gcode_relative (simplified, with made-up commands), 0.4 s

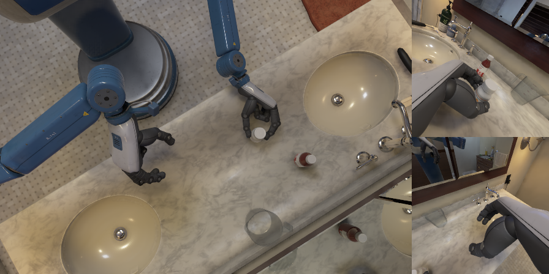R 694 15 356, 34 39 -86, 61 -79 -12, 75, tips 21 18 177, 34 115 178, 8 115 178, -14 57 93, -30 56 85. L 775 336 65, 74 -53 -42, -58 -81 0, 43, tips 21 -33 176, 33 -97 178, 9 -98 177, -14 -57 88, -30 -57 79. Camera 780 104 1247, -8 5 -100, 52 85 0

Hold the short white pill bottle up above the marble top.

T1 G91 G1 X-12.8 Y59.2 Z-24.4 A-6.1 B2.2 C4.4 S75.3
T2 G91 G1 X-21.8 Y-54.4 Z45.3 A3.6 B-5.1 C4.6 S28.1
T2 M100 (ring) 0.3 -1.2 -5.6
T2 M100 (little) -0.9 -1.4 -4.0
